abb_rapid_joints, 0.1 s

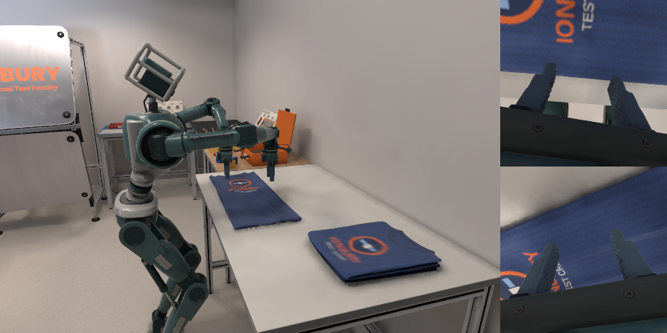R joints 96 14 -103 71 -80 82 64, 537 -50 104, -1 0 -100, -15 -99 0, 61. L joints 107 21 -109 118 -82 72 84, 344 39 105, 1 0 -100, -14 -99 0, 61. Torso joints 370. Base. Camera 42 -1416 581, 27 92 -28, 96 -28 -1
T_ROB_R: MoveAbsJ [96.3,13.8,-102.9,70.9,-80.2,81.7,64.1], vmax, fine, tool0;
T_ROB_R: g_MoveTo 60.8;
T_ROB_L: MoveAbsJ [106.8,21.4,-108.9,117.8,-82.0,72.0,84.5], vmax, fine, tool0;
T_ROB_L: g_MoveTo 60.6;
Set_torso [370.1];
Set_base [0.0,0.0,0.0];

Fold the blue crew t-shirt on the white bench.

T_ROB_R: MoveAbsJ [95.5,10.6,-102.6,68.5,-80.5,81.6,61.1], vmax, fine, tool0;
T_ROB_L: MoveAbsJ [105.9,18.0,-108.6,115.5,-82.0,71.7,89.1], vmax, fine, tool0;
Set_base [-0.2,0.1,0.0];
